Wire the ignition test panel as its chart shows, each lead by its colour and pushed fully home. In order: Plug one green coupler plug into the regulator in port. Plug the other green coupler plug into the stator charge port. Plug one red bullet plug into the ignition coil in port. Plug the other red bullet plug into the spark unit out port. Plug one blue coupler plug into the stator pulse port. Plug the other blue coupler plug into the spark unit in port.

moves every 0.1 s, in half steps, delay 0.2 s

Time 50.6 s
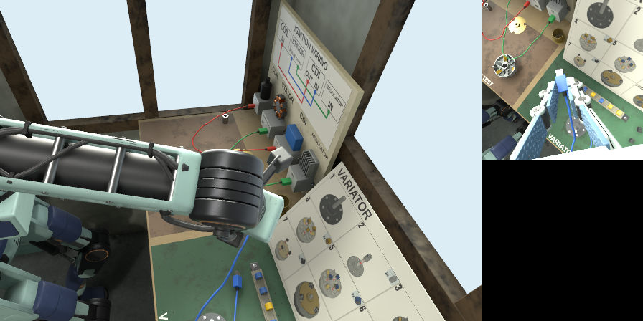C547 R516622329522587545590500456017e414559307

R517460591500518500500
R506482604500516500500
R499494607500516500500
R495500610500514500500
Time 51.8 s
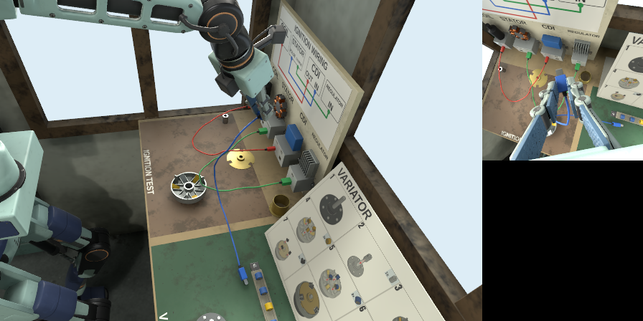C547 R520610393537587533568499427017e412538339

R497508607500514500500
R494520606500514500500
R493538598500516500500
R492554590500516498500e526510553
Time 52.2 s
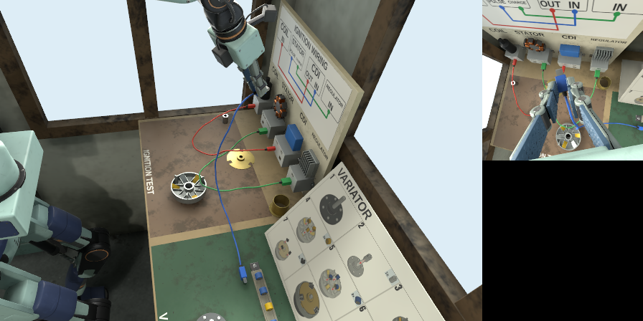C547 R519611417540587529560499420017e415536352

R491570580500516498500
R491582566502516500500
R492592558502514500500
R493594551500514500500
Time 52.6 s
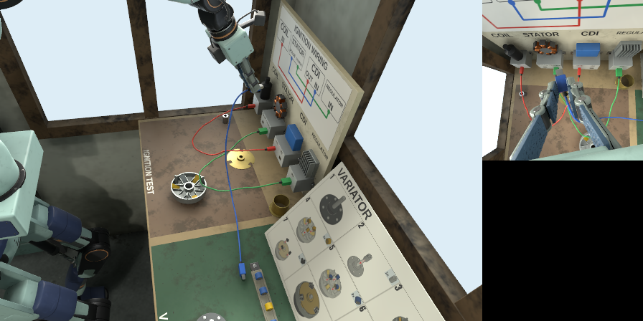C547 R518624436544587524550499413017e421539365

R491598552500514500500
R491596552500514500500
R491596552500514500500
R495594549500514498500e522544574
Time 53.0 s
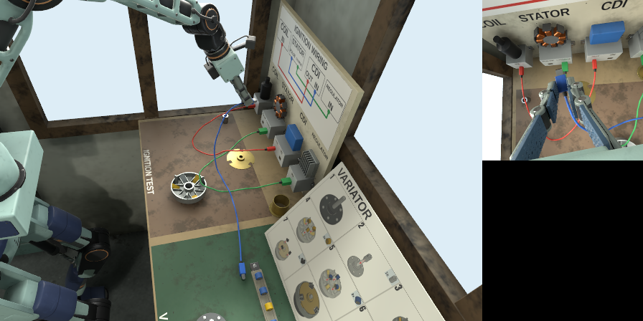C547 R516645448546587520540499409017e427544378

R502592544500514498500
R515584534500514500500
R532574524500512500500
R542554514500508500500
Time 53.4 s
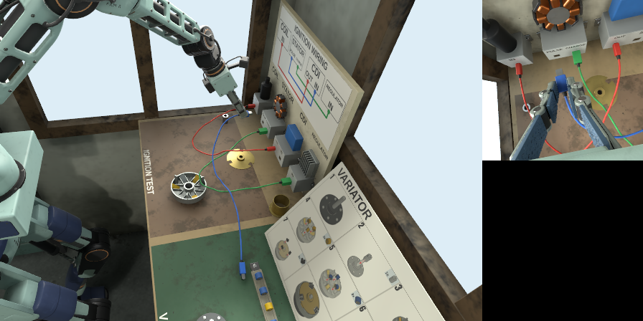C547 R516665459548587515530499405017e432553394

R544534510500506500500
R533516506
R514506502
hold
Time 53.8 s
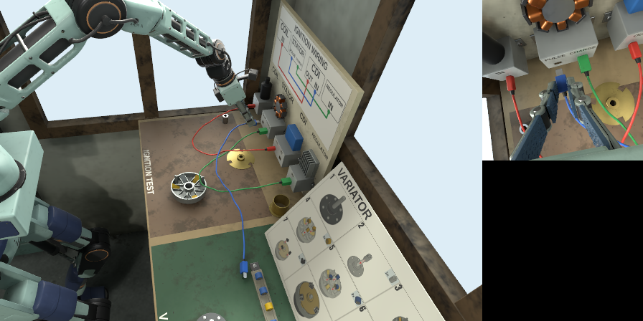C547 R524675463548587511525499403017e438566402

hold
hold
R504498499
R508496501
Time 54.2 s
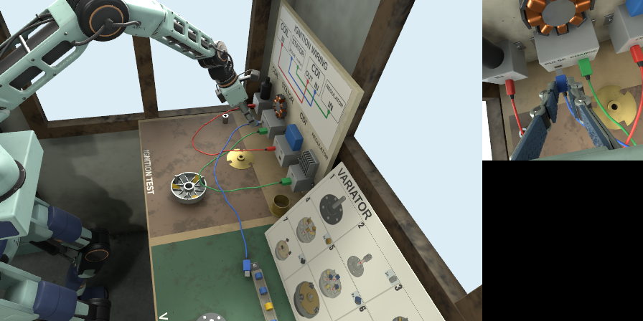C547 R525676463549587511525499403017e439567403

R512498502
R517500504500500498500
R525502507501500496500
R536502509
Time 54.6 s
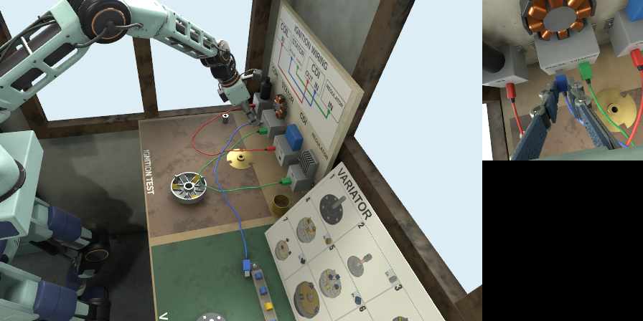C547 R527675463548587511525499403017e440568402

R529502508
R521502505
hold
hold
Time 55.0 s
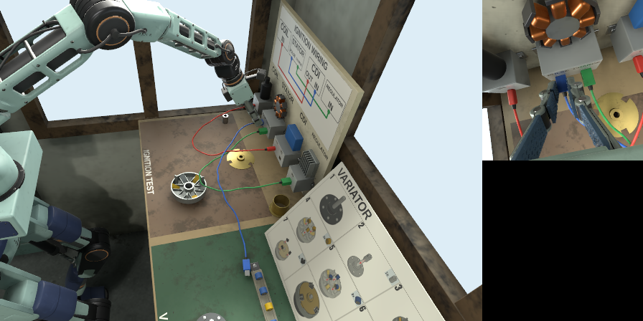C547 R529675464548587511524499403017e442571403

R508502501
R496500499502500498500
R496500499
R496500499
hold
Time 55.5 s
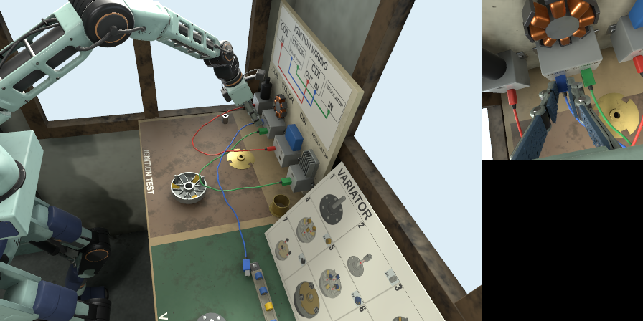C547 R529675464549586512525499403017e441570403

hold
R496500499498500500512
hold
hold
hold
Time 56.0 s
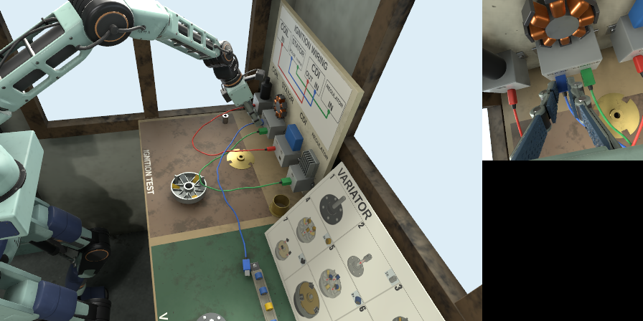C547 R529675464549586511525499403020e441570403

R494488497500502502500
R483466492500504500500
R470450474500512500500
R460448447500524500500
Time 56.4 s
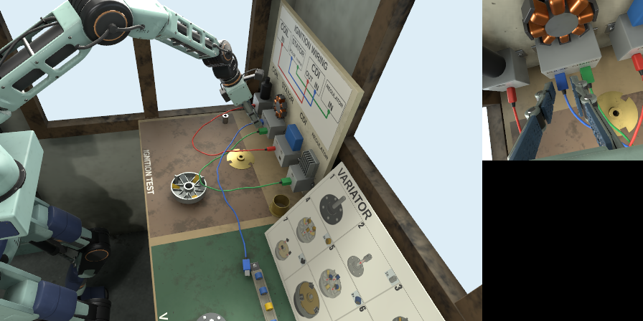C547 R528675463549587511524499403029e440569403

R459456425500532500500e457438480
R462470414500536502500e461448479
R470480411498538502500e466460485
R472484411498538502500
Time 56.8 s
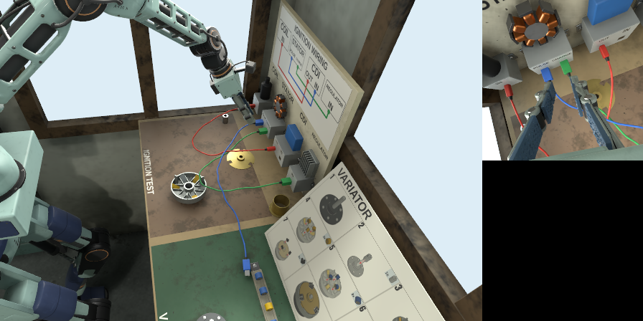C547 R520664453551586504509499400029e431556400

R475486409498538502500
R481490410498538500500
R485494407498538500500
R491496408500538502500
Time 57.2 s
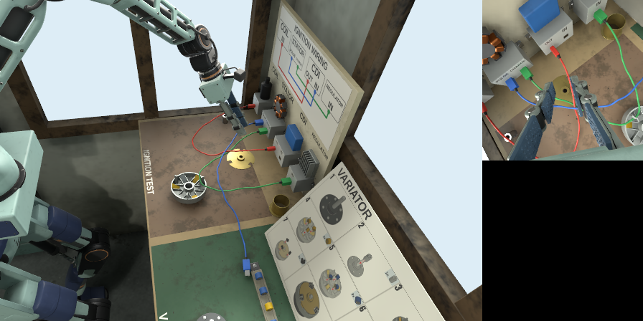C547 R514660433549586490481500402029e424548396

R497498407500538502500
R501502407498538500500
R507504408498536500500
R511506406500538500500
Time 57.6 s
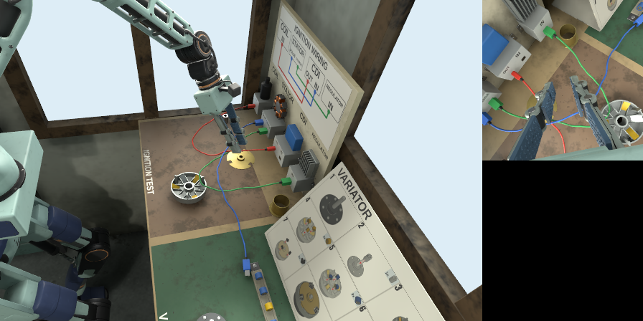C547 R512659413544587477453500412029e422544393

R515508403500538500500
R515508405498536500500
R515508405498536500500e529516478
R513510407500538500500
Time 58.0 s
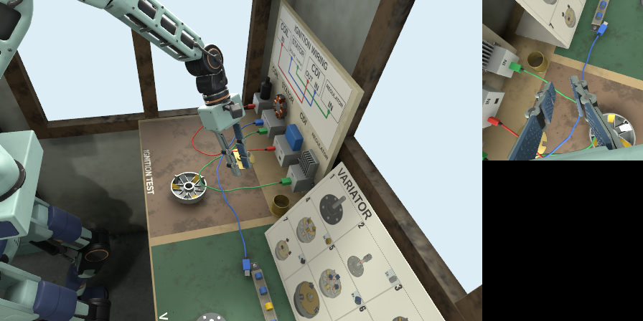C547 R514660392536587465430500428029e424546390

R514512409500538500500
R514516411500538500500
R513522417500536500500
R512530424500536500500
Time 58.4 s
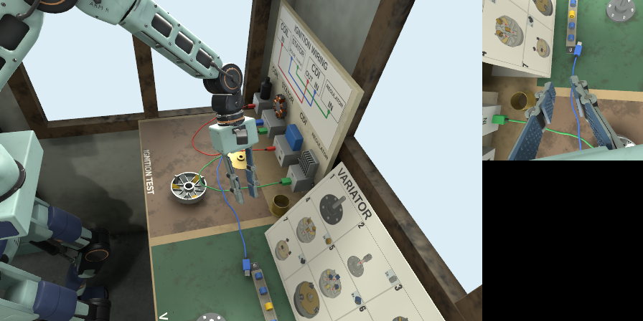C547 R517662371524587456413500451029e431550386

R513542434500536500500
R512554444498536498500
R509558460498532498500
R507550475500524500500
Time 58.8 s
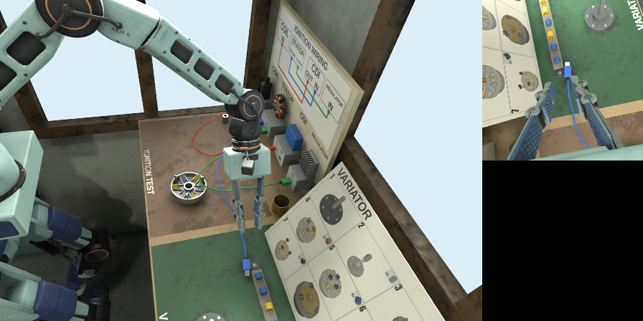C547 R520669354511587452403499477029e440558382

R504534487500514500500
hold
R498502500500500498500
hold
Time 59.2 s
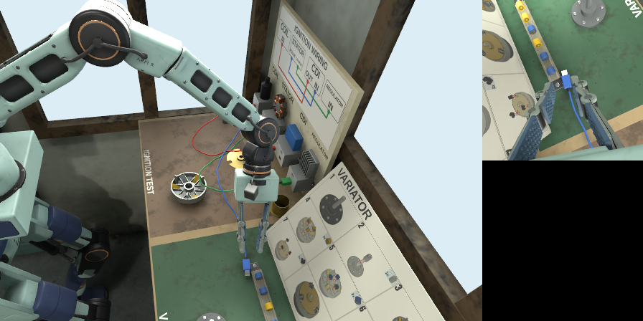C547 R521679348501587450400499496029e448569382

R500500500
R501508496502500500500
R498520488506500501500
R496532482508500501500
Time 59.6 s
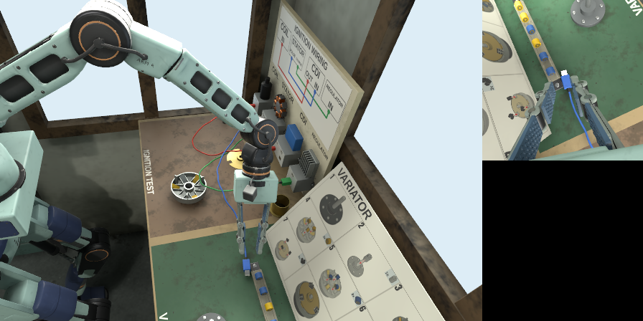C547 R521680348502587450400500496029e448568382

R493542481510502499500
R494544487508500499500
R497536492
R500524500
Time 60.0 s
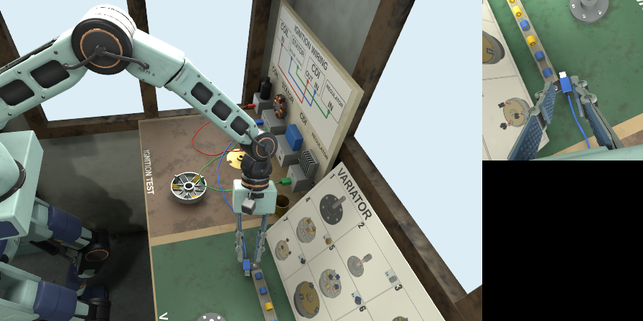C547 R520686345502589455400500497029e450570378

hold
R500502500
Re501500492
hold
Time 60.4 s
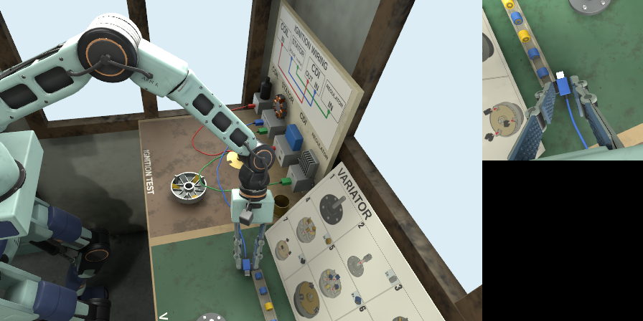C547 R520692344502590456400500497029e451573377

hold
hold
R500500498500502500471
hold
hold
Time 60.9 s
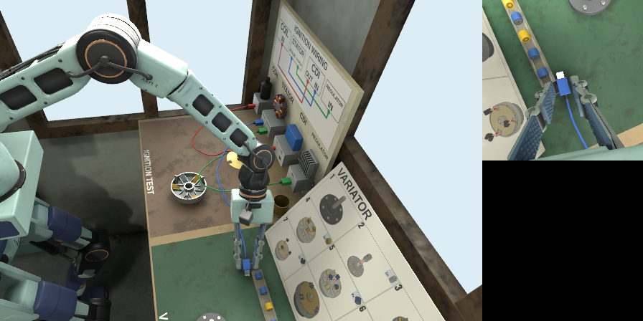C547 R520692344502590456400500496029e451573376

hold
hold
hold
R500488502500496500500
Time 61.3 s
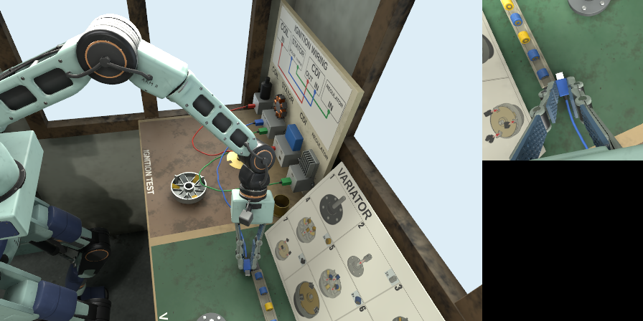C547 R520692344502590456400500497018e452573376

R500464502500492500500
R501438506500486500500
R502418512500476502500
R501412522500470502500
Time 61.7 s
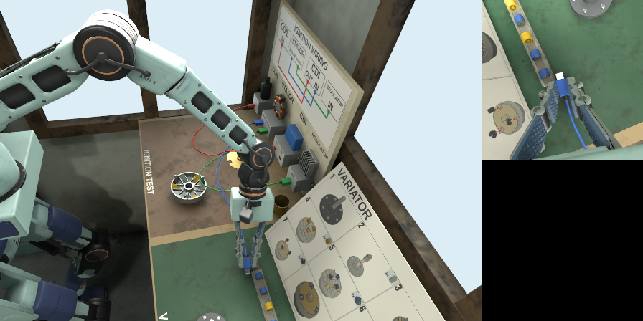C547 R520688344503590456400501494017e450570376

R500416528500468500500
R500422532500466500500
R503428536500466502500
R501432538498464502500
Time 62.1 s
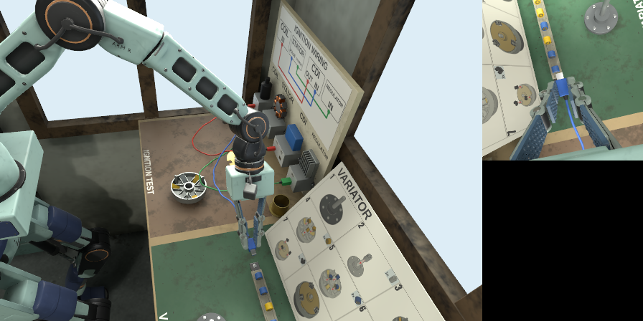C547 R520670348512590458404501473017e440556376

R500440542500464500500
R499448549500466500500
R497456553500466502500
R498466561500464502500
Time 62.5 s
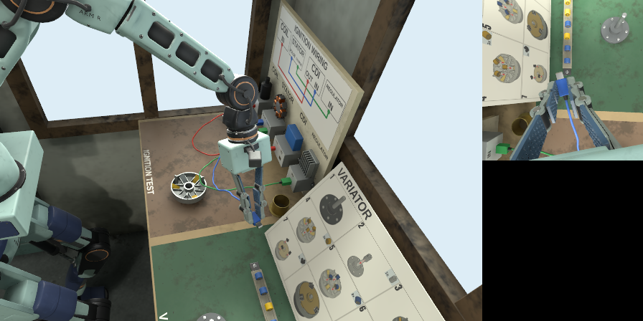C547 R520655357523590462415500448017e430546375

R495478567500464500500e475480497
R496488575500466500500e482486500
R495498577500466500500
R497506581502464500500
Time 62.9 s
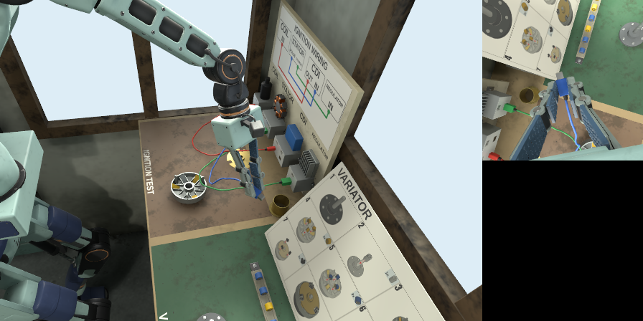C547 R520647370532590470432499427017e423541374

R497512581502464500500
R501518579500466500500
R503524576500466500500
R504530576502464500500
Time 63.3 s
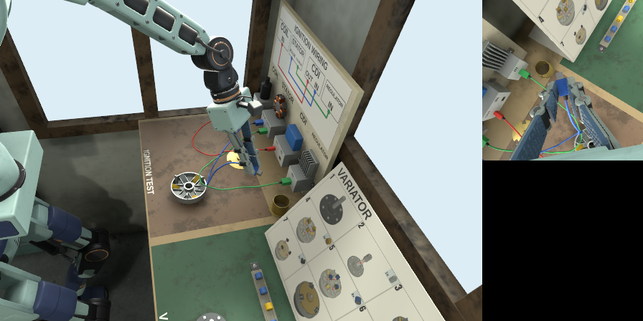C547 R519648388539590479453500412017e421540376

R508534572502464500500
R512538569500466500500
R515542567500466500500
R524546559502464500500
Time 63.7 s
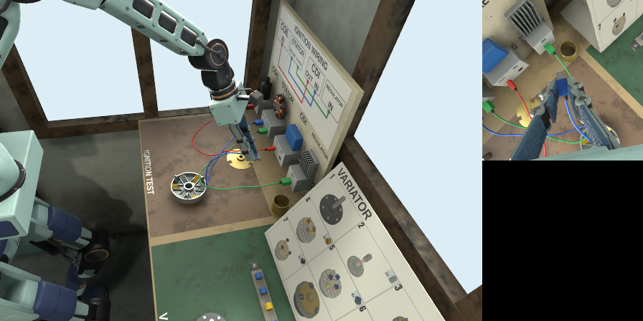C547 R520654404543590490479499402017e425543379

R534550544502464500500
R542550528502466500500
R545550518502470498500
R544542512502476498500
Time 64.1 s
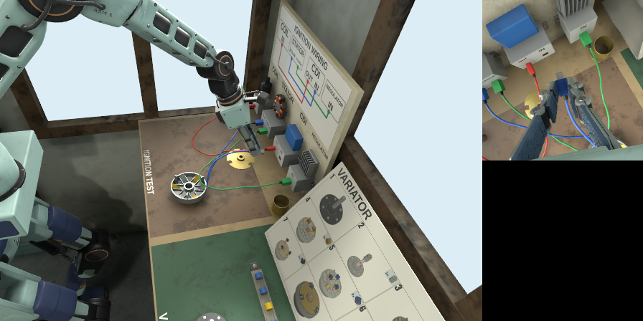C547 R525665417543590501505499400017e434550380

R542526508500484498500e537542479
R531512506500492500500
R514504502
hold
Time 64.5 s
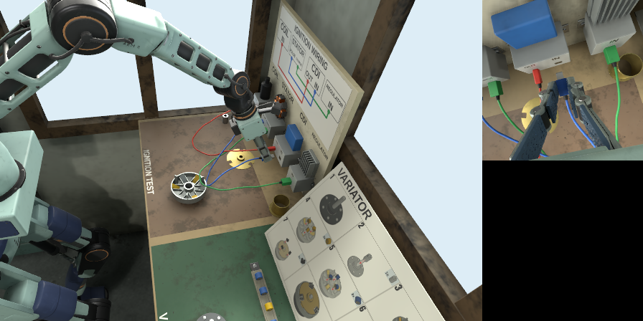C547 R535674421543590509523499403017e444561376

hold
hold
hold
hold
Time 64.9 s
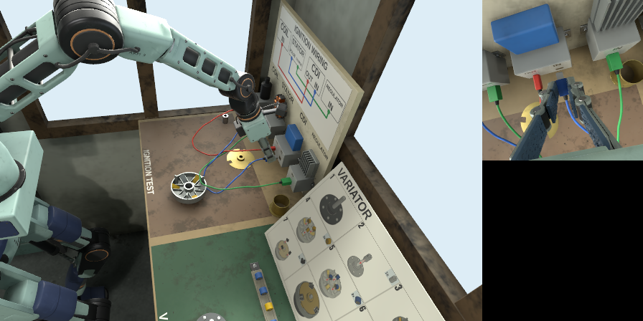C547 R536674421542590510524499403017e445562375

R502504498500500498500
R504506497501498496500
R504504499
R504500499500500500500
R506500501
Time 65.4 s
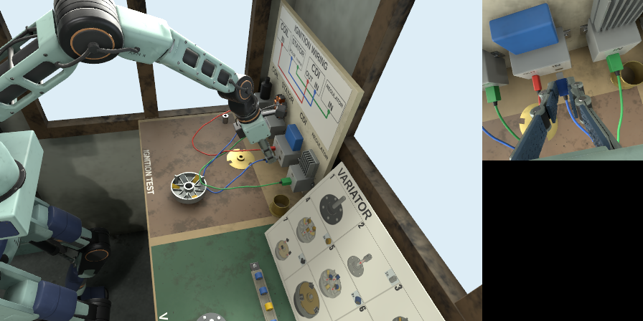C547 R537675420544589511525499403017e445562375

R508502503
R510500503
R510498503
hold
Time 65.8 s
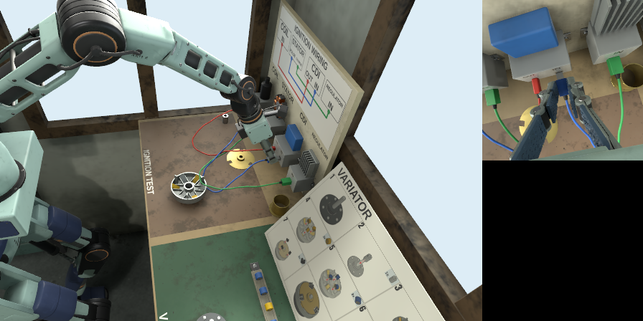C547 R538675421544589510525499403017e446563375

R504500501
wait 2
R496502499
R490504497
R490504497
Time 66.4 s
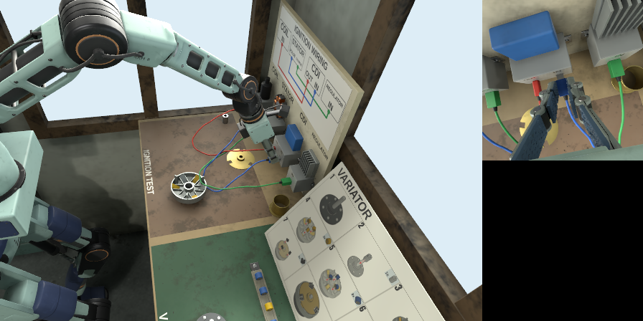C547 R539675421543590510525499403017e447564375

R496502499
hold
hold
R500498500
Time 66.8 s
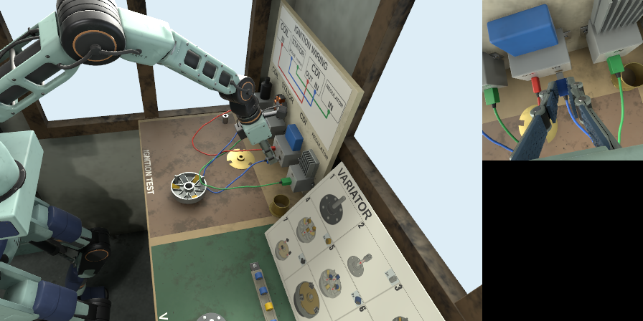C547 R538676421544589510525499403017e446563376

R502496502502500498500
R506496503
R508500503
R510502503
R513500504
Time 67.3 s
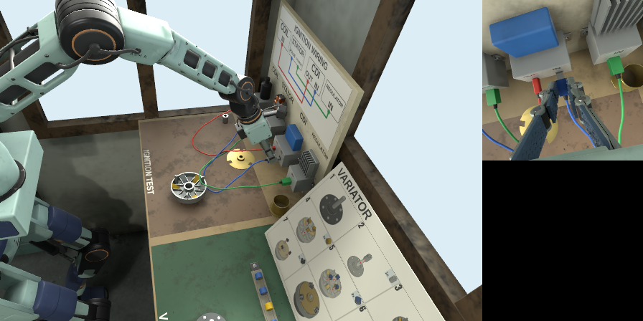C547 R538675421545589511525499403017e446563375

hold
R508500503500500498500
R504500501
hold
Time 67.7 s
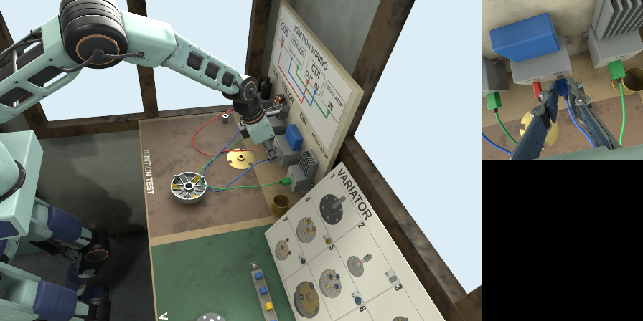C547 R540675421544589511525499403017e447565376

hold
R508500503
R515500504502500498500
R519500505501500496500
R523502507
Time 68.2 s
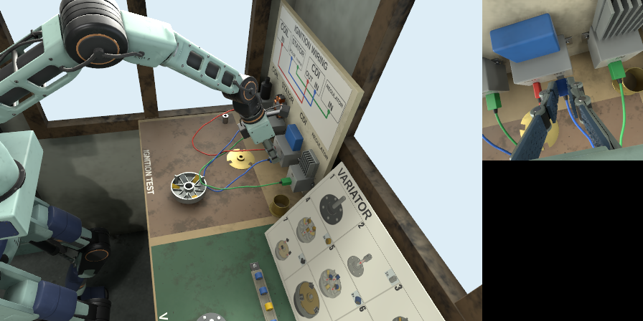C547 R540675421544589510525499403017e447565376

R523500507
R517500504501500496500
hold
hold
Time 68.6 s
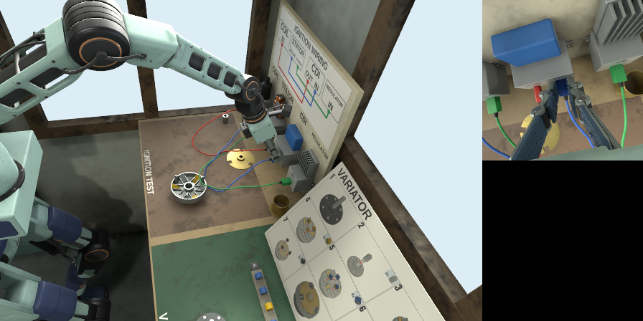C547 R542675422545589510525499403017e448566376

R506500501502500498500
R496500499500500500500
hold
R496498499
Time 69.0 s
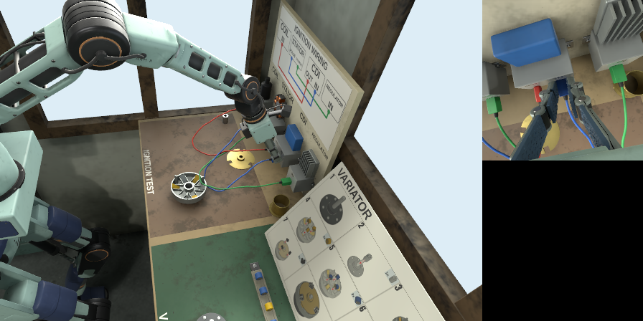C547 R542675422545589511525499403017e447566376

hold
hold
R496498499500498500517
hold
hold
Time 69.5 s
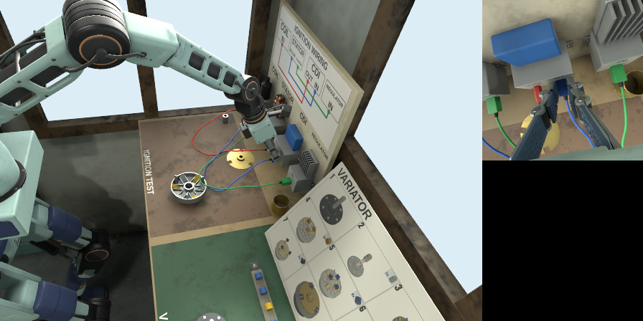C547 R542675422545589511525499403017e447565376

hold
R500502500
hold
R494490499
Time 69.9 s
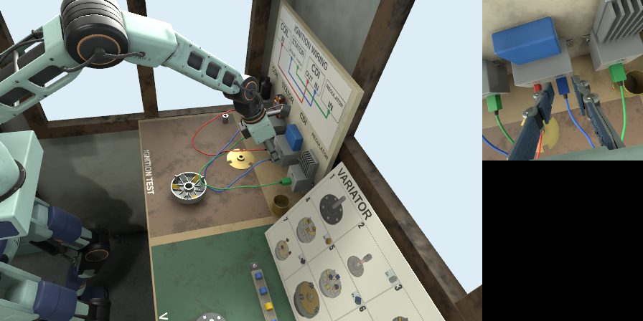C547 R541675422545589511526499403034e447565376

R485472496
R471454496
R453446496
R437446499
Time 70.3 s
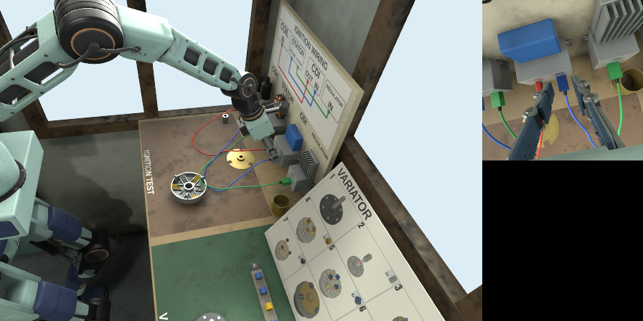C547 R539671421545589511525499403034e445562375

R425450500
R420456503
R418460503
R430466502
